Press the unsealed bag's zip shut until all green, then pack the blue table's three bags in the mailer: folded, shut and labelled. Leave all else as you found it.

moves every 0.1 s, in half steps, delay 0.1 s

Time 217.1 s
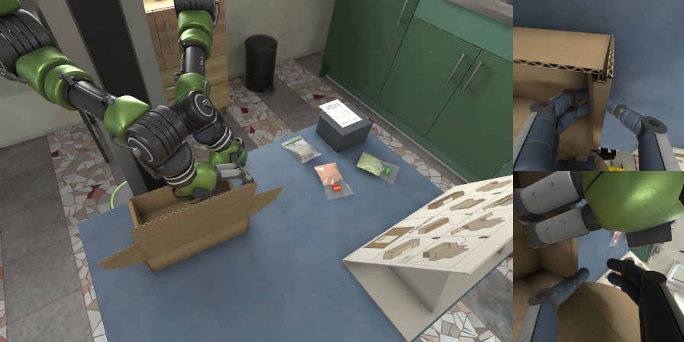C550 R496630344576560526546423543025t500479645i512520646m488520647e389571382 L489650353507591458590512542016t500515642i512481645m488484645e463574452

hold
Lt500487495i500515495m500512496
Lt500489497i500513496m500510497
Lt500488496i500514495m500511496
Lt500485494i500516494m500513495
Lt500483492i500518493m500516494
Lt500482491i500519492m500516493
Lt500481491i500521492m500518493
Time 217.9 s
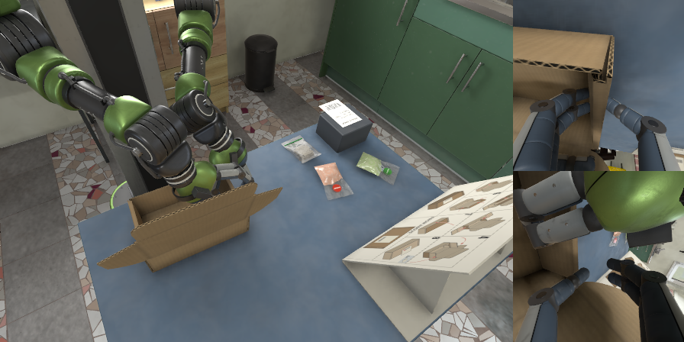C550 R496630344576560526546423543025t500479645i512520646m488520647e389571382 L490650353507591458590512542016t500515643i512481645m488483645e463574452

Lt500490496i500511497m500509497
L498504500t500501500i500500501m500500501
L498506500t500502500i500498500m500498500
L498508500502500498500t500503500i500497500m500497500
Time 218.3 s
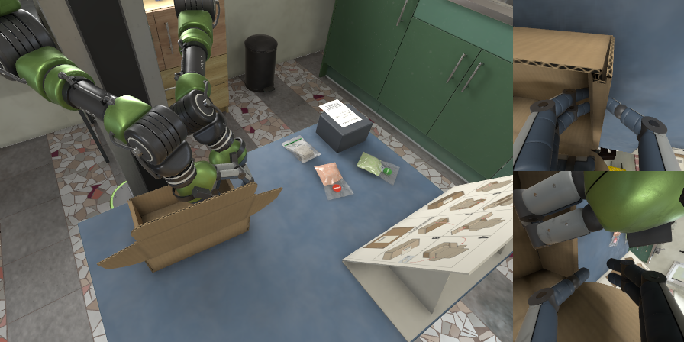C550 R496630344576560526546423543025t500479645i512520646m488520647e389571382 L489650353507591458590513542018t500516643i512480646m488483646e463574452

L500508500
hold
hold
Li500501499
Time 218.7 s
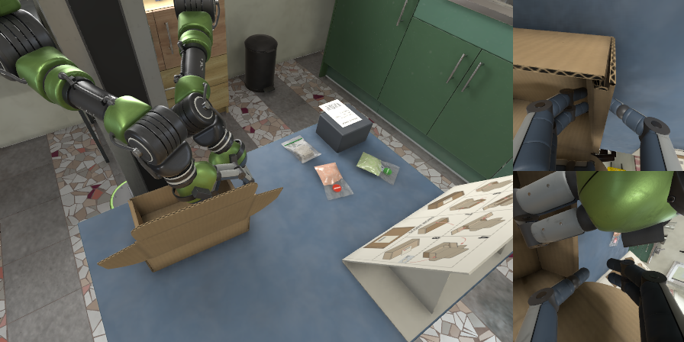C550 R496630344576560526546423543025t500479645i512520646m488520647e389571382 L490652353508591459590511542024t500519643i512477646m488479646e463574451

Lt500501503i500499501m500498501
Lt500504503
Lt500496499i500506499m500505499
Lt500487494i500514496m500513496
